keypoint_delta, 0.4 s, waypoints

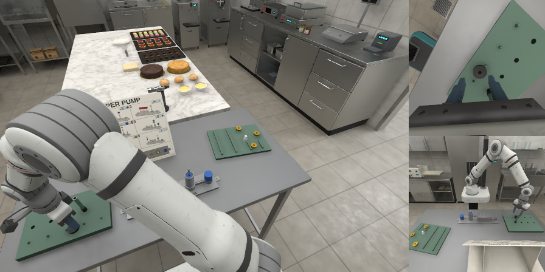R -439 641 276, 0 100 0, -88 0 47, 48. Base. Camera 715, 0 68 73, 100 0 0

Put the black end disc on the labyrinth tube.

R490511498499500500499500500 B500500500
